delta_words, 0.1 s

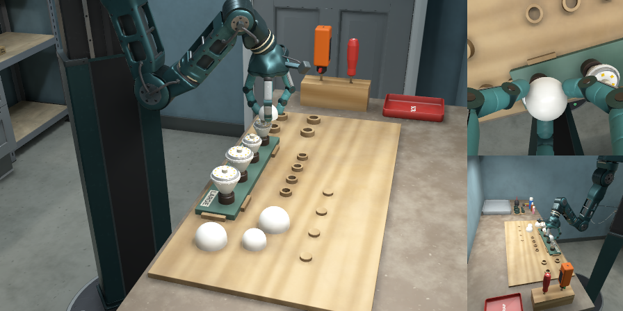R 67 521 1198, 0 100 -1, -90 0 -43, 40, tips 0 -27 152, 25 14 152, -25 14 152. Base. Camera 642, -1 47 88, 100 3 0

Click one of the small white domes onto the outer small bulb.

R left 10 down 6 away 18 ccw 4 close 15t500506498i493494497m508495497 B500500500
